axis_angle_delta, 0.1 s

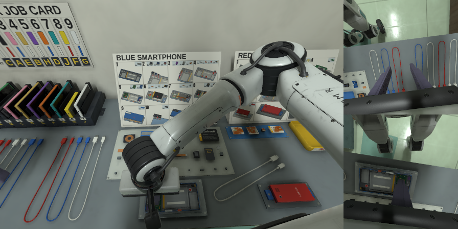R 285 -8 20, 0 0 -100, 21 98 0, 0. L 396 364 165, 0 0 -100, 20 98 0, 60. Base. Camera 146 -21 526, 67 -18 -73, -26 -97 0

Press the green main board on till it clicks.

right position: 0.0 0.0 -0.2; rotation: 0.65 0.68 -0.33 0.2; gripper: 0.0
left position: 0.1 0.0 0.0
